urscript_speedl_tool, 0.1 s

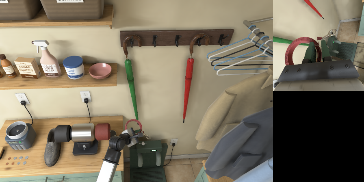R 27 995 667, 65 43 63, 45 44 -78, 19. Camera 1303, 1 69 73, 100 -2 0

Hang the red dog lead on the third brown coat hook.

speedl(in_tool([0.178, -0.140, 0.007, 0.04, 0.07, 0.41]), a=5)
rq_move(255)
